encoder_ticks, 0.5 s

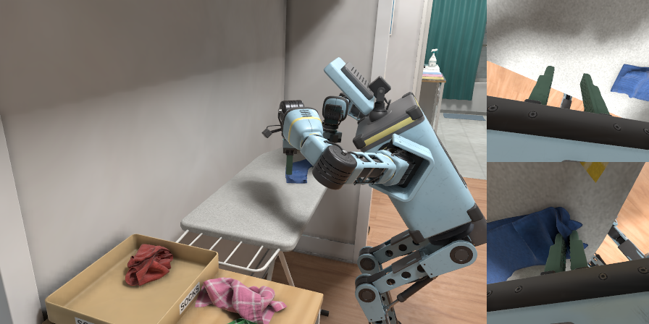R joints 141 51 -89 140 -77 86 -47, 358 -166 895, 8 9 -99, -69 -71 -12, 8. L joints 146 61 -83 116 111 -107 70, 432 294 990, 1 0 -100, 20 -98 0, 40. Torso joints 287. Base. Camera 169 1583 1466, 30 -90 -33, -95 -32 -1
3648,2625,1039,3636,1168,3027,1519,8,3710,2740,1100,3367,3311,826,2849,40,287,0,0,2048

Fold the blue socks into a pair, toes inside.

3643,2614,1036,3626,1161,3025,1519,3,3709,2739,1099,3366,3311,826,2849,40,286,0,0,2048
